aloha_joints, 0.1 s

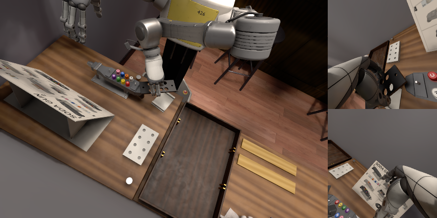R joints 89 80 -42 109 -91 98 -130, 514 -258 374, 0 0 -100, 100 0 0, 104, tips 9 -10 133, 25 112 135, 7 113 135, -11 113 131. L joints 117 24 -94 123 95 -97 146, 473 -28 137, -12 19 -97, -84 -55 0, 55, tips 12 -13 134, 25 -84 136, 7 -85 135, -11 -46 60. Torso joints 654. Base. Camera 882 40 766, -46 1 -89, -34 92 19
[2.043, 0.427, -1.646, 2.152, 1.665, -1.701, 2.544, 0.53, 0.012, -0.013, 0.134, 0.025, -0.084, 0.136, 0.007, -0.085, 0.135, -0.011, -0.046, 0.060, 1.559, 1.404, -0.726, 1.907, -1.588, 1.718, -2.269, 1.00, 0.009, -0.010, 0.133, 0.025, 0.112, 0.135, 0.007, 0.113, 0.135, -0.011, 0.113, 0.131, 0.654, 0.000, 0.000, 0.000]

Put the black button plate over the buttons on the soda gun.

[2.069, 0.376, -1.611, 2.109, 1.615, -1.687, 2.419, 0.40, 0.013, -0.031, 0.132, 0.025, -0.075, 0.134, 0.007, -0.075, 0.133, -0.011, -0.046, 0.060, 1.559, 1.404, -0.726, 1.907, -1.588, 1.718, -2.269, 1.00, 0.009, -0.010, 0.133, 0.025, 0.112, 0.135, 0.007, 0.113, 0.135, -0.011, 0.113, 0.131, 0.654, 0.000, 0.000, 0.000]
